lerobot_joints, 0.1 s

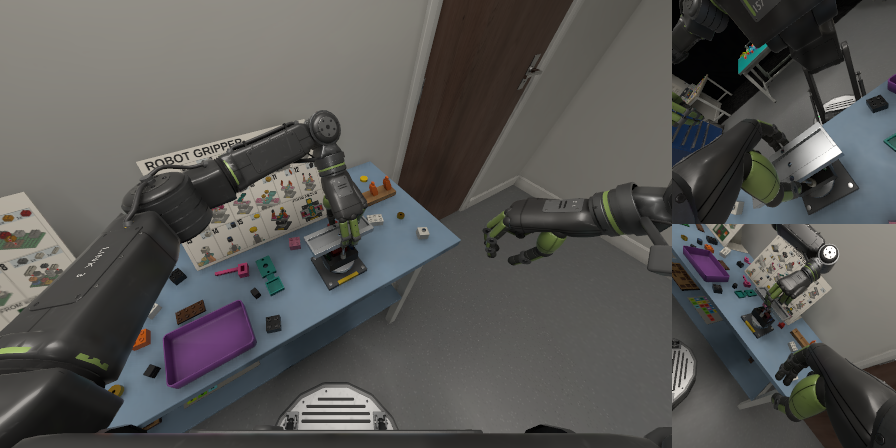R joints 55 97 -48 129 109 -58 -20, 342 -304 1042, 1 0 -100, 64 77 1, 18, tips 15 31 124, 24 63 125, 6 63 125, -10 40 66, -21 39 59. L joints 81 9 -78 62 114 -99 -94, 454 -10 968, 0 0 -100, 87 49 0, 52, tips 15 -13 124, 24 -80 126, 6 -80 125, -10 -43 56, -22 -42 51. Torso joints 433. Base. Head 0 49. Camera 101 -3 1400, 66 0 -75, 0 -100 0
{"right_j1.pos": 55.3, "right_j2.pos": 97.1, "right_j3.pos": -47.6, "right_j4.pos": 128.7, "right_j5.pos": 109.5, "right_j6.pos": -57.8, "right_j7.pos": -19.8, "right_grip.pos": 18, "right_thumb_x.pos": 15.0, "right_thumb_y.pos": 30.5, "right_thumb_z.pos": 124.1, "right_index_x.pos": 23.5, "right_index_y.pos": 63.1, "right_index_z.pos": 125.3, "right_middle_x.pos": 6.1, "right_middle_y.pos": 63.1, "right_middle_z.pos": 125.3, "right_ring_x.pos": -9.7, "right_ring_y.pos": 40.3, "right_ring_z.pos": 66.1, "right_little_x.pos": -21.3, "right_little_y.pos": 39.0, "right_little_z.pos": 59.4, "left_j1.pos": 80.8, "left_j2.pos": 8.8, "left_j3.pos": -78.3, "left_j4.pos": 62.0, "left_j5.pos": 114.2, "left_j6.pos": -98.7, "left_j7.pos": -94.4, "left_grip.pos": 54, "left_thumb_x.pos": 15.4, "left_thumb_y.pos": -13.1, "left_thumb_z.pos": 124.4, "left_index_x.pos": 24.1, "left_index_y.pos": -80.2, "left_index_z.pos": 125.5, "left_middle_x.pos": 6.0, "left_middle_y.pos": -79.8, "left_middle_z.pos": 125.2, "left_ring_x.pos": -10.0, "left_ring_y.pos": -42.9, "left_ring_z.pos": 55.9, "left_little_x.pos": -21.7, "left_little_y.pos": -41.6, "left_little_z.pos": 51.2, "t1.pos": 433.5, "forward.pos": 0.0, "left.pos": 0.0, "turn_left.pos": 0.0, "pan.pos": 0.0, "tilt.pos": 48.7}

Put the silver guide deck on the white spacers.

{"right_j1.pos": 55.3, "right_j2.pos": 97.1, "right_j3.pos": -47.6, "right_j4.pos": 128.7, "right_j5.pos": 109.5, "right_j6.pos": -57.8, "right_j7.pos": -19.8, "right_grip.pos": 18, "right_thumb_x.pos": 15.0, "right_thumb_y.pos": 30.3, "right_thumb_z.pos": 124.9, "right_index_x.pos": 23.5, "right_index_y.pos": 62.5, "right_index_z.pos": 125.5, "right_middle_x.pos": 6.1, "right_middle_y.pos": 63.3, "right_middle_z.pos": 125.3, "right_ring_x.pos": -9.7, "right_ring_y.pos": 40.4, "right_ring_z.pos": 66.1, "right_little_x.pos": -20.7, "right_little_y.pos": 39.1, "right_little_z.pos": 58.9, "left_j1.pos": 80.3, "left_j2.pos": 9.1, "left_j3.pos": -78.2, "left_j4.pos": 62.2, "left_j5.pos": 114.1, "left_j6.pos": -98.7, "left_j7.pos": -95.3, "left_grip.pos": 39, "left_thumb_x.pos": 17.1, "left_thumb_y.pos": -47.0, "left_thumb_z.pos": 116.5, "left_index_x.pos": 23.5, "left_index_y.pos": -64.7, "left_index_z.pos": 123.4, "left_middle_x.pos": 5.6, "left_middle_y.pos": -61.4, "left_middle_z.pos": 120.1, "left_ring_x.pos": -10.1, "left_ring_y.pos": -43.2, "left_ring_z.pos": 55.6, "left_little_x.pos": -21.3, "left_little_y.pos": -41.6, "left_little_z.pos": 51.2, "t1.pos": 433.5, "forward.pos": 0.0, "left.pos": 0.1, "turn_left.pos": 0.0, "pan.pos": -0.1, "tilt.pos": 48.7}
